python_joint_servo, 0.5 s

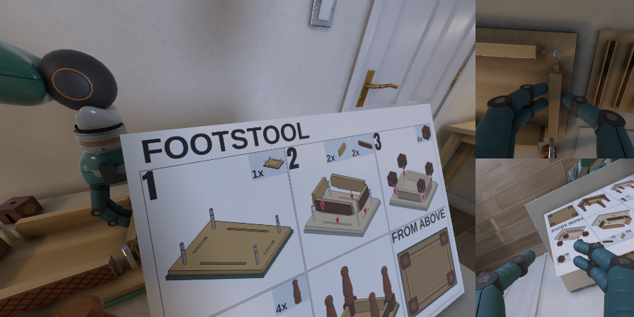R joints 88 90 -54 119 112 -101 -36, 354 -303 1112, 0 0 -100, 0 100 0, 51, tips 0 -35 145, 12 33 146, -12 33 146. L joints 69 58 -73 105 -104 78 -5, 428 202 822, 1 1 -100, 38 -93 0, 17, tips 0 18 145, 12 -17 147, -12 -17 147. Torso joints 483. Base. Head 0 28. Camera 199 0 1067, 88 0 -47, 0 -100 0
right.servo_j([1.534, 1.563, -0.939, 2.080, 1.952, -1.771, -0.627])
right.gripper.move(0.051)
right.move_thumb(0.000, -0.035, 0.145)
right.move_index(0.012, 0.033, 0.146)
right.move_middle(-0.012, 0.033, 0.146)
left.servo_j([1.200, 1.008, -1.276, 1.841, -1.822, 1.362, -0.086])
left.gripper.move(0.017)
left.move_thumb(0.000, 0.018, 0.145)
left.move_index(0.012, -0.017, 0.147)
left.move_middle(-0.012, -0.017, 0.147)
torso.move(0.483)
base.move(0.000, 0.000, 0.000)
head.move(0.001, 0.489)

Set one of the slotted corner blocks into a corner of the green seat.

right.move_index(0.012, 0.034, 0.146)
right.move_middle(-0.012, 0.034, 0.146)
left.servo_j([1.216, 1.022, -1.263, 1.859, -1.801, 1.381, -0.082])
left.gripper.move(0.021)
left.move_thumb(0.000, 0.020, 0.145)
left.move_index(0.012, -0.019, 0.146)
left.move_middle(-0.012, -0.018, 0.146)
